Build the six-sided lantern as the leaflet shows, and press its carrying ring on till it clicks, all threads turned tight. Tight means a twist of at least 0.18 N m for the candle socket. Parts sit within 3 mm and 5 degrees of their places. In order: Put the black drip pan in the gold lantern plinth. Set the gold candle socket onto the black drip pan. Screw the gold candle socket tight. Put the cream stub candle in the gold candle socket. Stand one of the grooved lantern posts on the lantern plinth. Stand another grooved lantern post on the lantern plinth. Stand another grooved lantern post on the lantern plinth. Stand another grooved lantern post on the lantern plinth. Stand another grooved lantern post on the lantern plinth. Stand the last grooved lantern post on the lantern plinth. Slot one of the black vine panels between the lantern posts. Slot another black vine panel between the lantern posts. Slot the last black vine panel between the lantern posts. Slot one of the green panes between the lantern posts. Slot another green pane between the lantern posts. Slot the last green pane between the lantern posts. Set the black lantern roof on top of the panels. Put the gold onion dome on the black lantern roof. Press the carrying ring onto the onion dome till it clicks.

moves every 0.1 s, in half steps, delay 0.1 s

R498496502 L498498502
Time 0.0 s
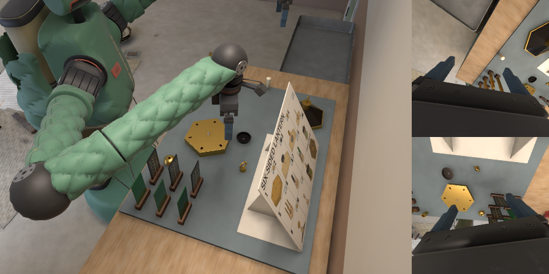C549 R510667405500600500498500400110e409634332 L569662545500600500498500400110e491627644

B496498500
B485492500
B471485500
B459479501
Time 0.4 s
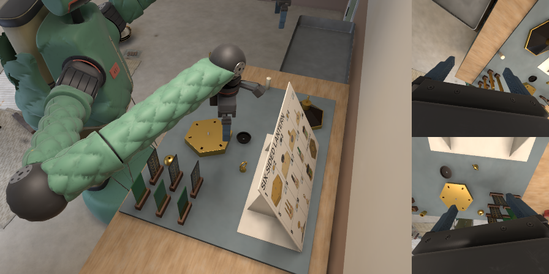C549 R504667402499600500498500400110e402634328 L565663543499600500498500400110e485626640

B454477501
B457478500
B464481499
B476487500
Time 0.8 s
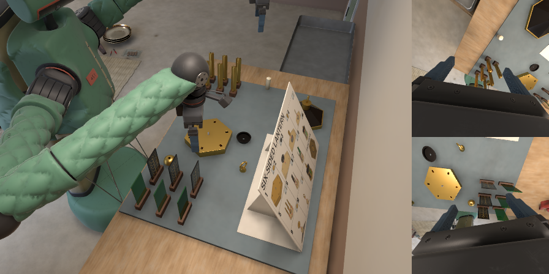C549 R483666392501600500498500400110e385634320 L543660533501600500498500400110e467627632

hold
hold
L500498506
hold
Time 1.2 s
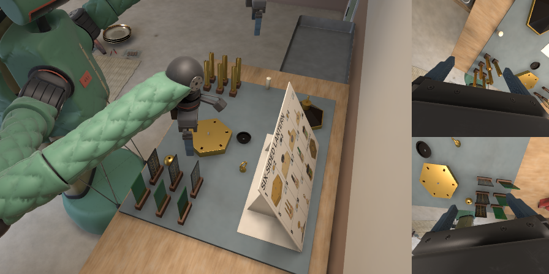C549 R484667392499600500498500400110e383633319 L544663533499600500498500400110e464627630

hold
hold
hold
hold
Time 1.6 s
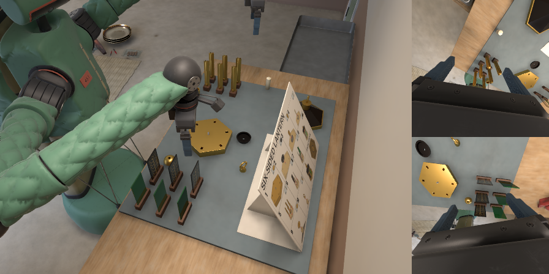C549 R482666391500600500498500400110e382634318 L542662532500600500498500400110e464627630

hold
hold
R507508514
R522522531500500500493
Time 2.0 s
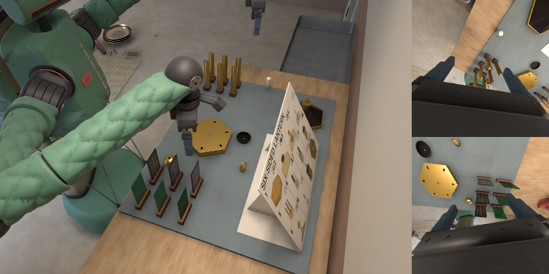C549 R483667393500600500498500400110e383633319 L542662532500600500498500400110e464627630

R542538548
R553550561500500500494e572462536
R559554567e582462542
R559554569500500498495e584466544
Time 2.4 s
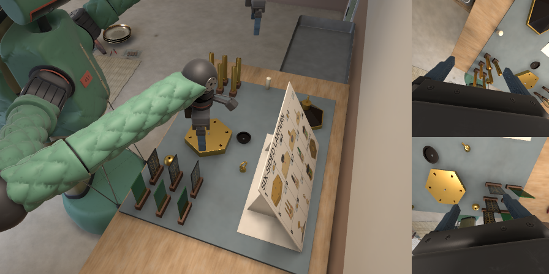C549 R494678405499600500498500400098e396626325 L543662532500600500498500400110e464627630

R557554567e588474548
R557554567500500498495e590480551
R559554567e593484555
R557554567500500498495e591490557
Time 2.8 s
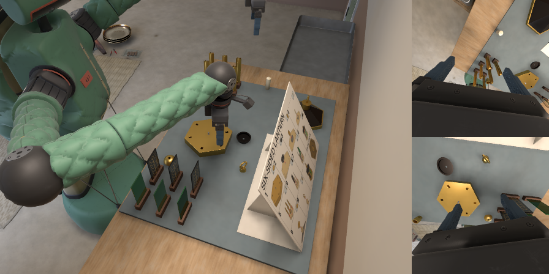C549 R507691419499600500498500400088e413621335 L542662532500600500498500400110e464627630

R559554567e593496561
R559554567500500498495e593502563
R557552567e593524557
R555552565e592544551
